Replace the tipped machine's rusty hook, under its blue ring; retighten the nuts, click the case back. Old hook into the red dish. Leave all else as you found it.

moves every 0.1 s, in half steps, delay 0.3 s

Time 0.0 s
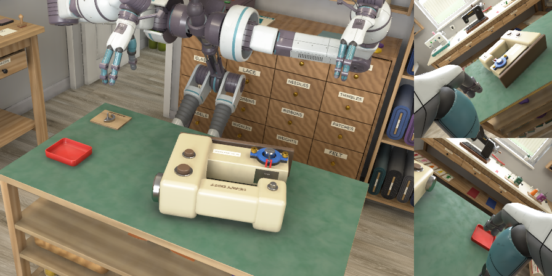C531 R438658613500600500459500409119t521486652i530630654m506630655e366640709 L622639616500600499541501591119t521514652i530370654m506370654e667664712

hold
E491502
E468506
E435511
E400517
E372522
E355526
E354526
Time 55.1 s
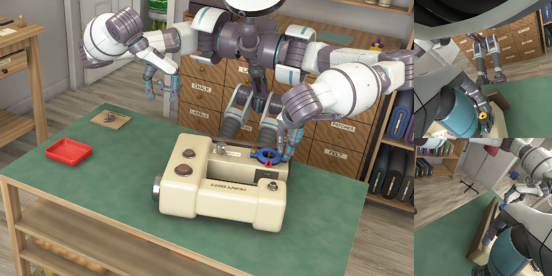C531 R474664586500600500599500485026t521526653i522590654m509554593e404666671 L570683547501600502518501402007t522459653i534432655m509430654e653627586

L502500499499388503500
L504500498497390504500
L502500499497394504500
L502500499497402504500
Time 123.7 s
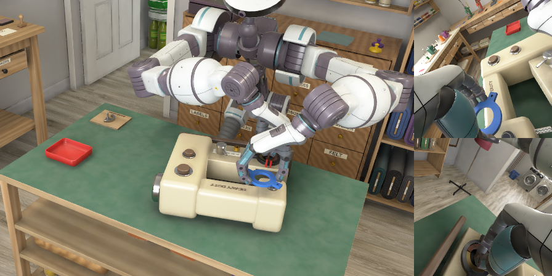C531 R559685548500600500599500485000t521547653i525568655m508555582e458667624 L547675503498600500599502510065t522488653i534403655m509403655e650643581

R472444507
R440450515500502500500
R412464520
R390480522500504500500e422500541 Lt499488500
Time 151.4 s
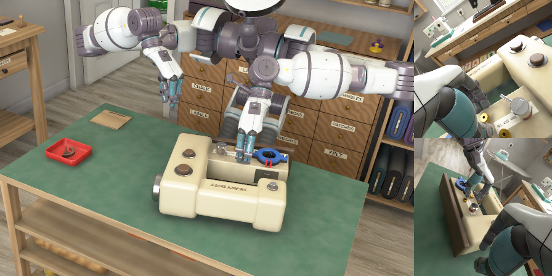C531 R479666584500600500561500421005t522540653i524577655m509554593e398660684 L539686546500600498515502599028t521467653i534418654m509418654e659636586

hold
hold
Lt500497500i500501500m500501500
Lt500494500i500505500m500505500
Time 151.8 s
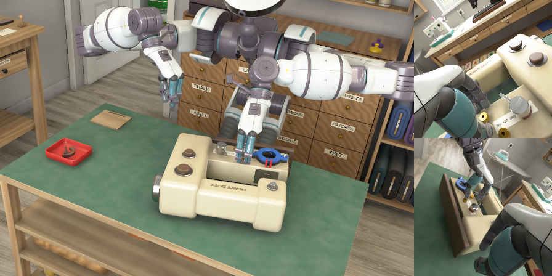C531 R479666584500600500561500421005t522540653i524577655m509554593e398660684 L539687546500600498515502599028t521467653i534418654m509418654e659636586

Lt500494500
Lt500494500i500505500m500505500
Lt500495500i500505500m500505500
Lt500495500i500505500m500505500
Lt500495500i500505500m500505500
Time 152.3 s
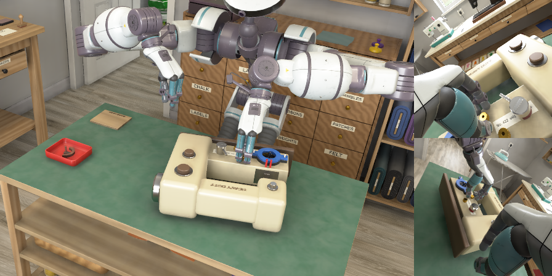C531 R479666584500600500561500421005t522540653i524577655m509554593e398660684 L539687546500600498515502599019t522461654i534423655m509422654e659636586

Lt500499500i500505500m500501500
Lt500498500i500501500
Lt500494498i499502499m500503499
Lt500490497i499503498m500505498
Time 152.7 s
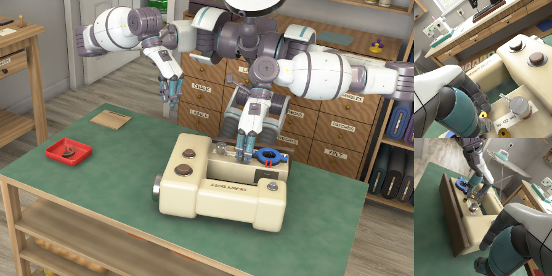C531 R479666584500600500561500421005t522540653i524577655m509554593e398660684 L539687546500600498515502599010t522458654i534428655m509427655e659636586

hold
hold
hold
L500486500
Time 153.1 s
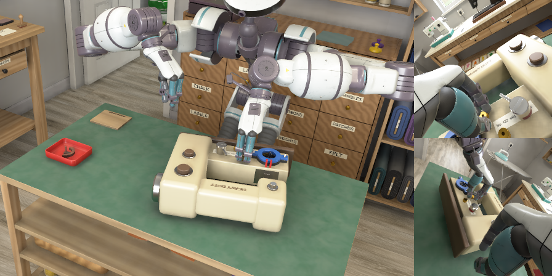C531 R479666584500600500561500421005t522540653i524577655m509554593e398660684 L539687546500600498515502599008t522456653i534428654m509427655e659636586

L500472500500498500500e497482504
L500466500500484500500
L501474502500466500500
L501478502500440500500t501491497i499504499
